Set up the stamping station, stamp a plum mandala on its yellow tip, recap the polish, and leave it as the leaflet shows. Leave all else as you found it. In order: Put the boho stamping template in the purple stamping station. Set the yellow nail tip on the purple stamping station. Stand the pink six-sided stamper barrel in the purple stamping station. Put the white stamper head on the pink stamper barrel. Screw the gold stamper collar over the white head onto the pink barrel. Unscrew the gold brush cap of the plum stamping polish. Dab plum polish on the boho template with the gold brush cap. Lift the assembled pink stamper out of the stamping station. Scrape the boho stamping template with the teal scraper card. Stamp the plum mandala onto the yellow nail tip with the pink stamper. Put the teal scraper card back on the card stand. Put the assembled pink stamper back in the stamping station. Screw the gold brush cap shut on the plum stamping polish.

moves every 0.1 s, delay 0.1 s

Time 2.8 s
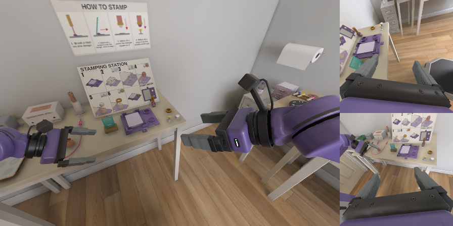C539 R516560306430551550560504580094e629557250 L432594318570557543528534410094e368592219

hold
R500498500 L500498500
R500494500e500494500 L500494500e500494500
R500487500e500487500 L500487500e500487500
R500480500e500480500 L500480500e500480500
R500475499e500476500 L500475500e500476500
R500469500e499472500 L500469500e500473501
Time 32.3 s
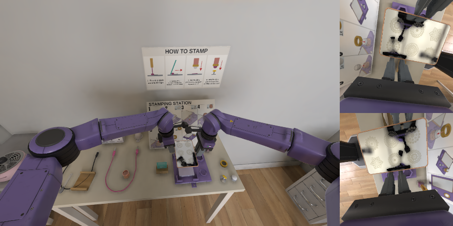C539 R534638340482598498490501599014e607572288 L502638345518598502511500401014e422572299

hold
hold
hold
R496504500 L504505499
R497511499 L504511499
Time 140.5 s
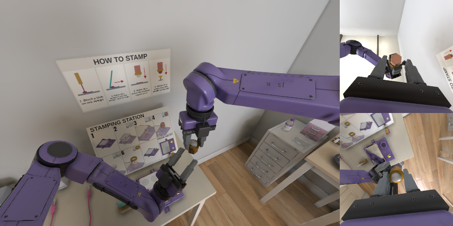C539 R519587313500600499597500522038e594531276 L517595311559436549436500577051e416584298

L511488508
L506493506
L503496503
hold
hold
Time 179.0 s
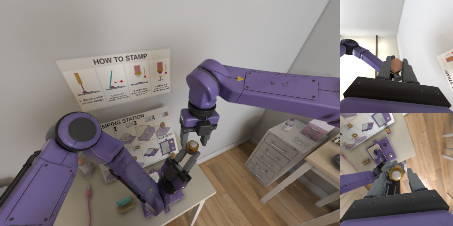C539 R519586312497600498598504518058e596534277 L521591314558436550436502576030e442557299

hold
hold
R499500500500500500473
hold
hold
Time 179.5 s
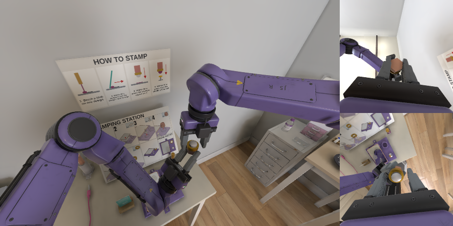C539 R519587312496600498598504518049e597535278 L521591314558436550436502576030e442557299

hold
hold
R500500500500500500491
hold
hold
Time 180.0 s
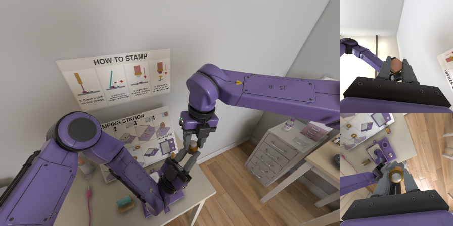C539 R519587312496600498598504518038e597535278 L521591314558436550436502576030e442557299

L500500500500500500518
hold
hold
hold
R500497499 L498502498
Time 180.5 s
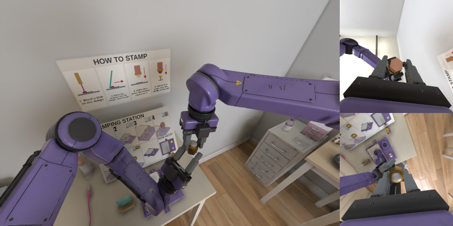C539 R519587313496600498598504518038e597535278 L521591314558436551436502576048e442557299

R500494499 L494507494e484516505
R500491500 L490511491e479523506
R500490500 L488512490e480524505
R500492500 L490510492e487515503
R500495500 L494506495
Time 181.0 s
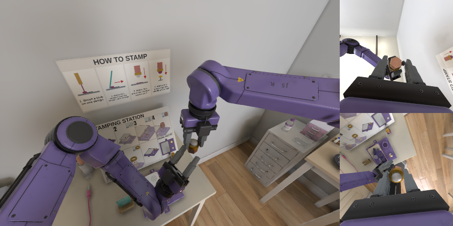C539 R519585312496600498598504518038e597534277 L518594312558436551435502576048e437563300

R501497500 L498503497
hold
hold
L499500500
hold
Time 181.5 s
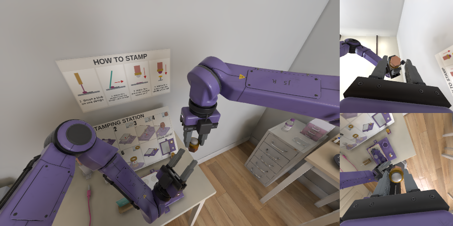C539 R519584312496600498598504518038e596534277 L517596310558436551436502576048e435566301

hold
hold
L496500507496500499500
L491501516491500497500
L482502531481500494500
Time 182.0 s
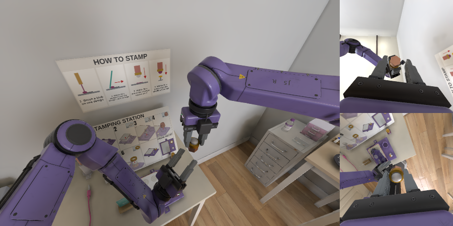C539 R519584313496600498598504518038e596534277 L516596311558437551436503576048e435566300

L475504543473500492500
L468506551467499489500
R499500500 L463509553464497487500
R493501504500499500500 L458511551463495484500
R485503509500498500500 L455513547463493482500
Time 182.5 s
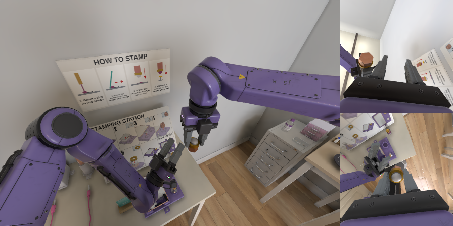C539 R519584313496600498598504518038e596534277 L505598328551454573438539568048e436551296

R475510515500496499500 L453516542464492481500
R469519519501495499500 L452518537466491480500
R469529520501495499500 L451520531467489479500
R473536518501495500500 L452520526468488478500
R478541514501495500500 L453521519470486477500
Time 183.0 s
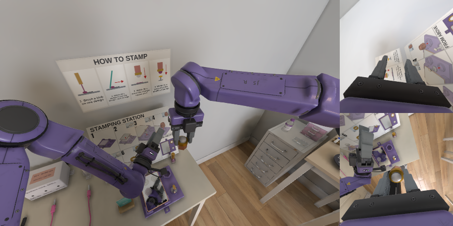C539 R509589319498600498597503523038e587535284 L485605346532487594451582528048e418545290

R482544511501495501500 L454521515471485476500
R485546510501495500500 L455523509472483476500
R487547508501495500500 L456523505473483476500
R490548507501495500500 L458523499475481476500
R491548505501495500500 L459522495476480476500
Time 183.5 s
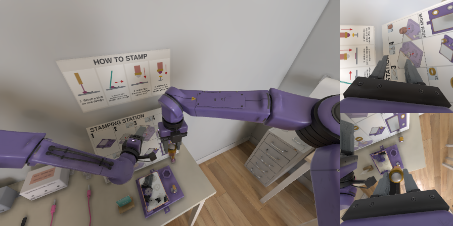C539 R501609324498600499595502531038e578542292 L464615353511522597484597480048e397549281

R493549505501495500500 L462522490477479476500
R494549504501495500500 L465522487477479475500
R494549504501495500500e489519510 L468522482478478475500
R495549503501495500500e488520510 L471522479478477476500
R496548503501495500500 L475521475479476477500e479516479
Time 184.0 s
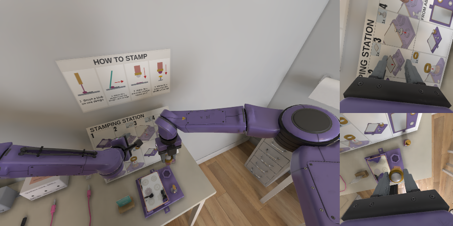C539 R497631326499600499593501538038e573552298 L448625348497553584531581450048e384555270

R497547502501496500500 L478520473479475477500
R498543502501497500500 L482518470479475477500
R498536501501498500500 L485517468479474477500
R499527501501498500500 L489516465479474477500
R499519500 L493514464480474478500
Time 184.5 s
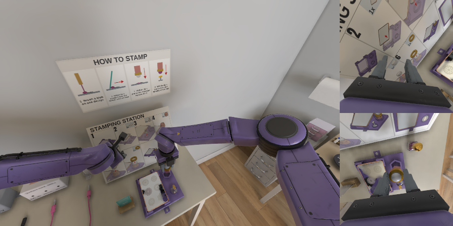C539 R496651327499600500590501543038e569562301 L438634336493579561574545450048e375562260

R500512500 L497512464480475479500
R500506500 L500510466481477481500
R500503500 L501507473485482485500
L501505481489487489500
L501502490
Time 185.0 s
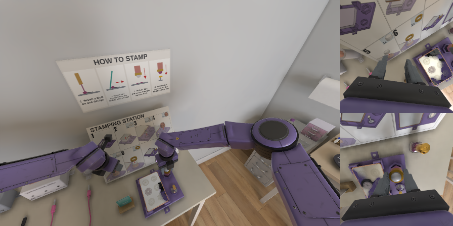C539 R496656328499600501590500544038e568565302 L437639321503594535597506475048e371568252

hold
L500500499
L500500500500500500500
hold
hold
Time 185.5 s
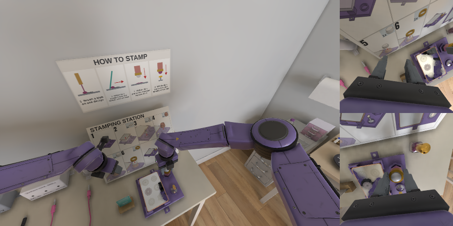C539 R496657327499600501590500544038e568565302 L437639319506595530598500480048e370569251

R500502500
R500505500499499500500
R500507500
R500507500
R500507501
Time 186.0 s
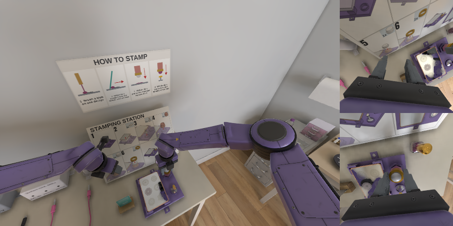C539 R496658327499600500589501545038e567566302 L437639319506595530598500480048e370569251

R500506501
hold
R501504500
hold
hold
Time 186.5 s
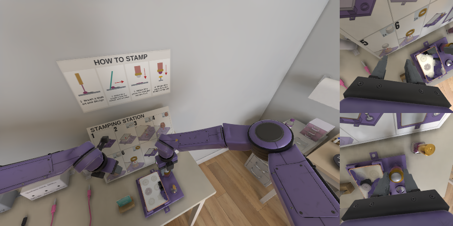C539 R495660328499600500589501545038e567567303 L437639319506595531598500480048e370569251

hold
R500500500
R500497500500499500500
R500495500500495500500
R500495500500490500500
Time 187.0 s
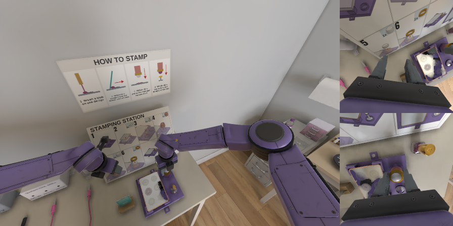C539 R495659327499600500589501545038e567567302 L437640319506595530598500480048e370569251

R500496500500486500500
R500499500500486500500
R500503500500490500500
R501507500
R501507500
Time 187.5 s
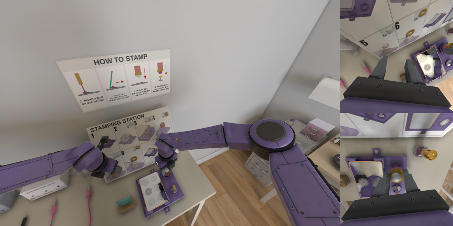C539 R495658328499600500580501560038e567566302 L437639319506595530598500480048e370569251

hold
R500503500500504500500
R500503500500508500500
R500503500500511500500
R500502500500512500500
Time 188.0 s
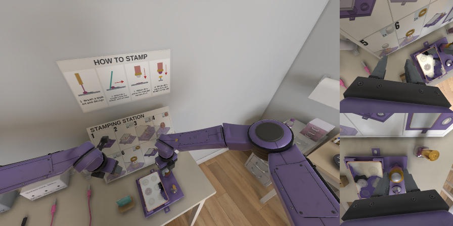C539 R495659328499600500582501558038e567567303 L437639319506595531598500480048e370569251

R500500500500513500500
R500499500500513500500
R500499500500513500500
R500499500500512500500
R500499500500513500500
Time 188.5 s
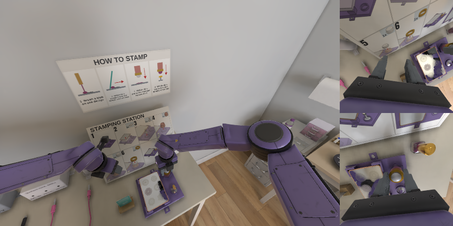C539 R495660328499600500591501542038e567568303 L437639319506595530598500480048e370569251

R500500500500512500500
R500500500500509500500
R500501500
hold
hold
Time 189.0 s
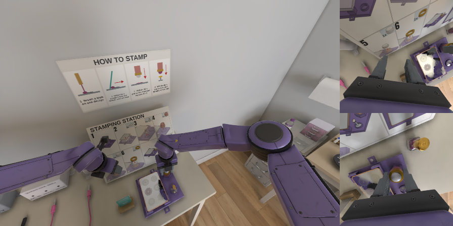C539 R495660328499600500596501528038e567568303 L437639319506595530598500480048e370569251

R500503500
R500504500500503500500
R500504500500515500500
R500505500500528500500
R500505500500537500500
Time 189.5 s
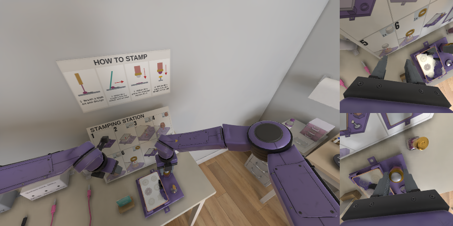C539 R495660328499600501597501524038e567568303 L437639319506595531598500480048e370569251

R500504500500539500500
R500504500500536500500
R500503500500531501500
R500503500500525501500
R500503500500519500500
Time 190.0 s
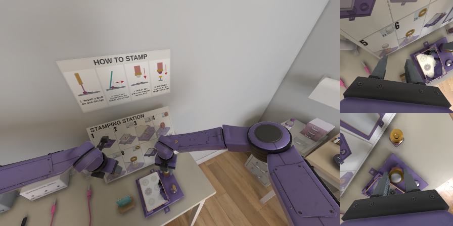C539 R495661328500600501597500475039e567569303 L437639319506595530598500480048e370569251

R500503500500512500500
hold
hold
hold
R499502500499515500500
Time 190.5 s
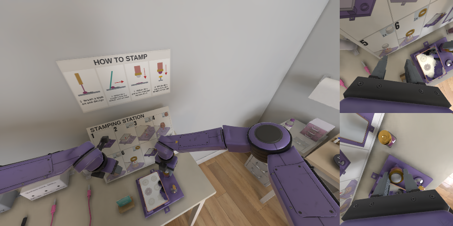C539 R496661328500600502592501460038e567570303 L437639319506595531598500480048e370569251

R499502500499528500500
R499502500500539500500
R499502500500542501500
R499502500500538501500
R499502500500532500500
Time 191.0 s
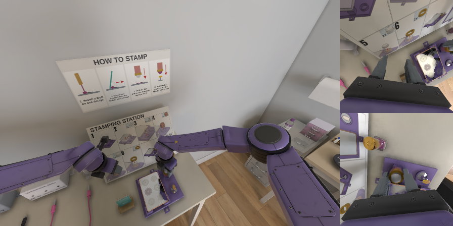C539 R495661328500600501572500431039e567571303 L437639319506595530598500480048e370569251

R500501500500524500500
R500501500500518500500
R500501501500511500500
hold
R499501500500504500500
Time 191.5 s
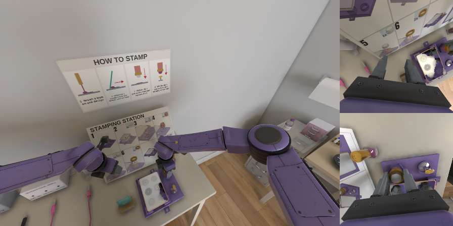C539 R496661328501600501547500412038e568572303 L437639319506595530598500480048e370569251

hold
hold
R499501500500502501518
hold
hold
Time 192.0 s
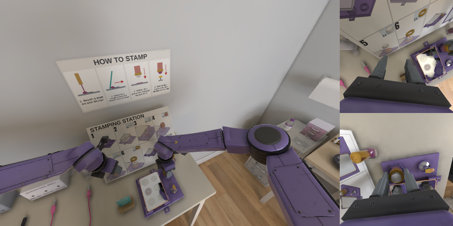C539 R495661328501600501545500411056e568572303 L437639319506595530598500480048e370569251

hold
R501499500
R501491500e500490499
R502482500500499499500e502485498
R509470500501494498500
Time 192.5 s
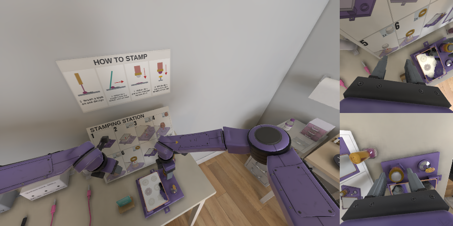C539 R495661328500600501544501410056e568572303 L437639319506595530598500480048e370569251

R520464501502486496500
R536464502504476494500
R550470502506468492500
R559478502508463491500
R563483503509462491500
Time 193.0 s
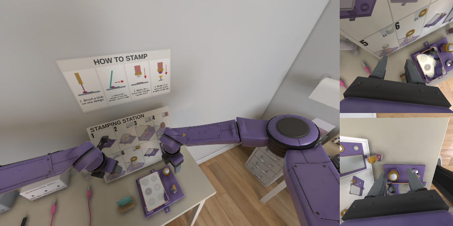C539 R506647328505600506564501424056e576559299 L437639319506595530598500480048e370569251

R564487503509461492500
R564489504510461494500 L501500500500499500500
R564492503511461495500 L505500502499496500500
R563494503512461496500 L510500504498491501500
R562495503512461498500 L520500509497482501500
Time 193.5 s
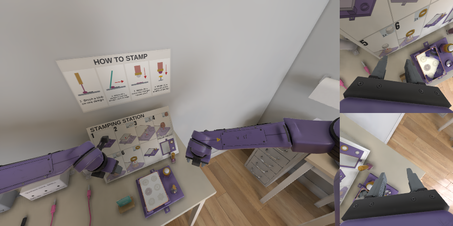C539 R534640330506596526596501473056e600550286 L438639319506595530598500482048e370568251

R559496503511463499500 L529500513496474501500
R544498505510467503500 L538501517495468500500
R525499509509470506500 L543500519494465499500
R497500514509469511500 L545501519494463498500
R476500519509467514500 L544501518494463497488
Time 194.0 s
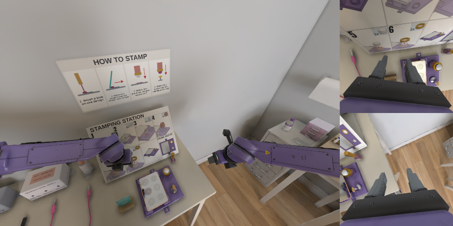C539 R555639332486591540596503527056e624558262 L450639325495597524598501520048e383560273

R462500520509465516500 L544502518495463496500
R459501520509465517487 L544501518495463496500
R459501519510465517500 L545502518495463495500
R460503518510465517500 L546502518496463495500
R460505517510464518500 L547502519497463494500
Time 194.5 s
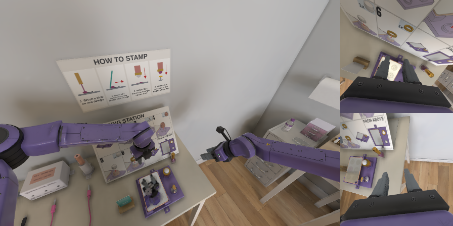C539 R542639340447578533568516572043e625565265 L470640333490599510572500570036e404561291

R460507516510464518500 L547502520497463494500
R461509514510463519500 L546503520498463494500
R462511513510464519500 L546504520498464494500
R465514511509464519500 L546506520499467494500
R468518510509465518500 L544507519500471494500
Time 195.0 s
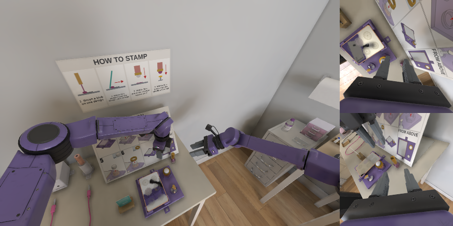C539 R526643347418557505516514598043e616582279 L490641342495600501523500597036e423568299

R472524508509468516500 L534509515501481496500
R477528507508473514500 L522510510
R484526505506483509500 L510507506
R490521503503492505500 L503504502
R496513502
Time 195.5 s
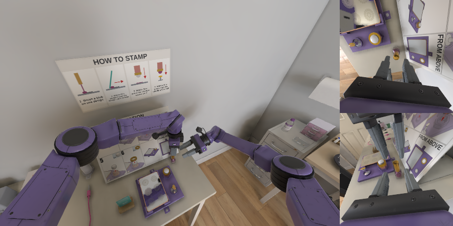C539 R514653350412538471469501595043e590598294 L504645347500600500496500600036e436574301

R499507501
hold
L499500501
hold
hold
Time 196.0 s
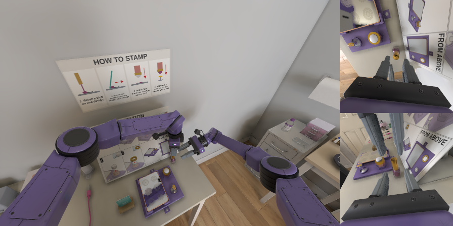C539 R513657351412537470467500595043e585601296 L504645348500600500496500600036e436574301

hold
R497503498
R492508496500499500500
R485514494
R479518492500498500500
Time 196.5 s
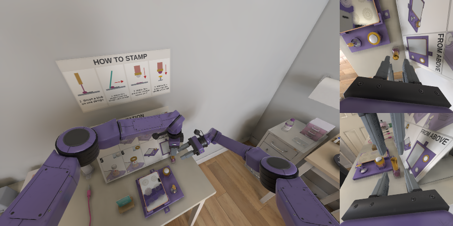C539 R512658351412537470467500594043e585601296 L504645348500600500496500600036e436574301

R477518492
R478515492
R482510494
R486507494
R491504496
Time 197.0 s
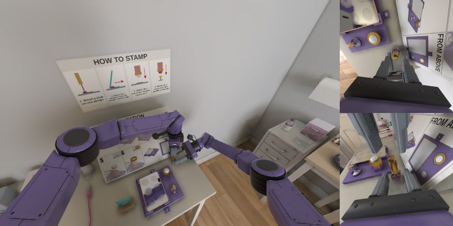C539 R503664347413537468465500594043e579605296 L504645348500600500496500600036e436574301

R495502498
hold
R499500500
R499500500500500500477
hold
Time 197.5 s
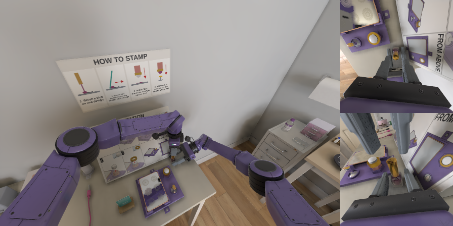C539 R501666346413537468466500594043e578606296 L504645348500600500496500600036e436574301

hold
hold
hold
R500500500500500500492
hold
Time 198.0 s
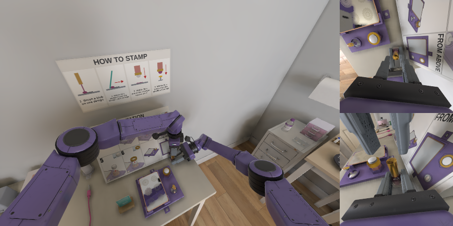C539 R501666346413537468466500594027e578606296 L504645348500600500496500600036e436574301

hold
L500502500500497500500
L500504499500493500500
L499508499500487500500
L498512499500482500500
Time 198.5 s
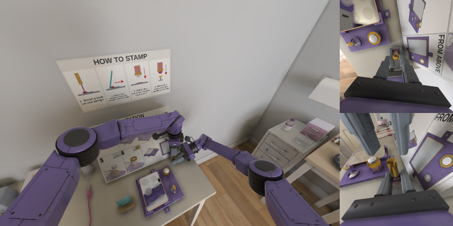C539 R501666346413537468466500594027e578606296 L504646348500600500493500600036e436574302

L498517499500482500500
L498520499500484500500
L499519499
L499516499500495500500
L500511500
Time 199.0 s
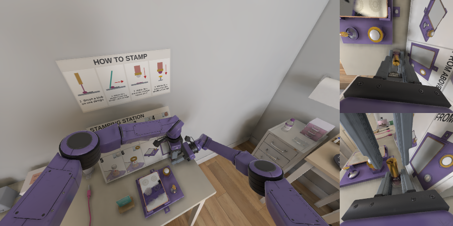C539 R501666346413537468466500594027e578606296 L503653347500600500470500595036e436579302

L500506500500500500475
hold
hold
hold
L500500499500504500500
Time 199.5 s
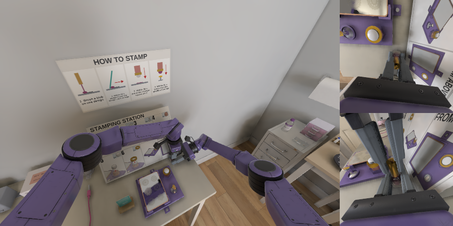C539 R501666346413537468466500594027e578606296 L504656348500600500469500595018e436580302

L500500500500525500492
L500500500500549500500
L500500500499566500500
L500500499500572500500
L500500499500573500500
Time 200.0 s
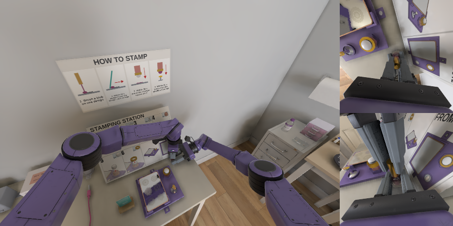C539 R501666346413537468466500594027e578606296 L504656348500600500515500599017e437579302

L500500499500573500500
L500500499499573500500
R501500500 L500500499499573501500
L500500499500574501500
L500500499500574500500
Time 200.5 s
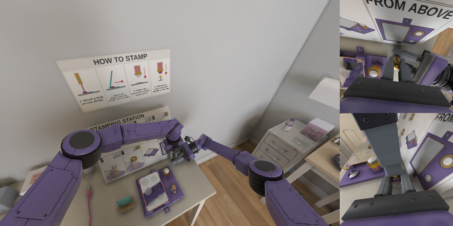C539 R500666346413537468465500594027e578606296 L504656348500600500595500530017e437577302

L499500499500574500500
L499500500500573501500
L499500500500573501500
L499500500500573501500
L499500500500574501500
